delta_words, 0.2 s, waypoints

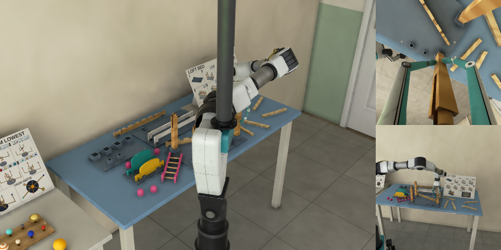R 260 1182 1984, 2 100 0, 70 -1 71, 19, tips 0 -11 199, 16 8 201, -16 8 200. Base. Camera 1296, 0 52 85, 100 0 0

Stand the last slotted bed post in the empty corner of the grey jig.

R down 7 close 15t500502499i484496495m515497495 B500500500
